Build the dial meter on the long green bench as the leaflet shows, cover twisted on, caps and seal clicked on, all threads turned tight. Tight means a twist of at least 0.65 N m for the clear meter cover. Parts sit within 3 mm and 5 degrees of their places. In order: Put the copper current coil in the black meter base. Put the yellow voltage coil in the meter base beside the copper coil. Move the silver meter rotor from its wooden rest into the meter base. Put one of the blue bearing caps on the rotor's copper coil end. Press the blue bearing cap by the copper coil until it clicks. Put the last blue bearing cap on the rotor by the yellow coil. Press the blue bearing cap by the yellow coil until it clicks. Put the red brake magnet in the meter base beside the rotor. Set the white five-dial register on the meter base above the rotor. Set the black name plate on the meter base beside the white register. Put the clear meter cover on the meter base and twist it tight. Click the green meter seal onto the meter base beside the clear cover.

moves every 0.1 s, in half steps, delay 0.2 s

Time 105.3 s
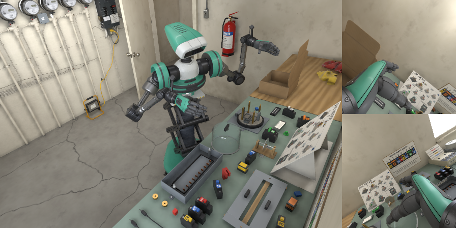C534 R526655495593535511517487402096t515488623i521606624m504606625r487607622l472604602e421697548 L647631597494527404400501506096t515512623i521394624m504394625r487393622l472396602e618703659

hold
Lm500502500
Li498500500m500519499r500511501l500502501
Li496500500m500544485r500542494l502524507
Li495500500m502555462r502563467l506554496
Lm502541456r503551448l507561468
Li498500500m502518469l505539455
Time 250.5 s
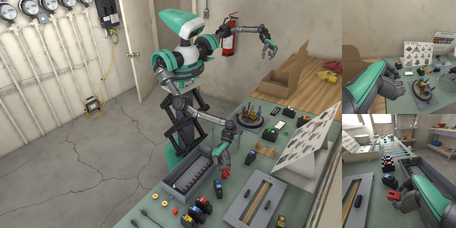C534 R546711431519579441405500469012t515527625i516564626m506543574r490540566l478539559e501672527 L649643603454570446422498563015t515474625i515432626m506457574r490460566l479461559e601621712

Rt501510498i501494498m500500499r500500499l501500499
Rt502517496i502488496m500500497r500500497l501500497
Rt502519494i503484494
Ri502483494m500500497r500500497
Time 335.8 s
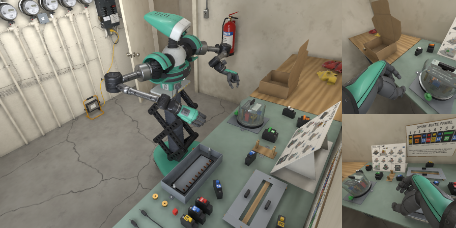C534 R522668485549571550571499430037t514521625i521572625m504572625r487573622l472575609e410626521 L594685589515587453406499467012t515472624i515434626m506457574r490460566l478461560e594651681

hold
hold
hold
hold
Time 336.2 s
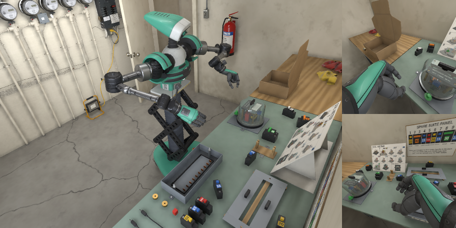C534 R522668485549571550571499430037t514521625i521572625m504572625r487573622l472575609e410626521 L594685589515587453406499467012t515472624i515434626m506457574r490460566l478461560e594651681

done
